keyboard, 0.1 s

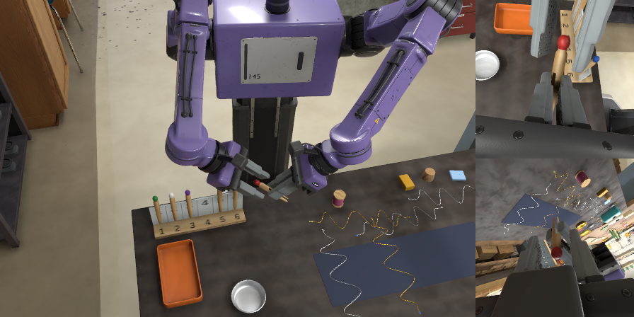R 49 783 622, 72 70 3, 28 -33 90, 38. L 86 805 625, -69 72 -3, -5 0 100, 12. Base. Camera 999, 0 74 67, 100 0 0

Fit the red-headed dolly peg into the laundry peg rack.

L> x12
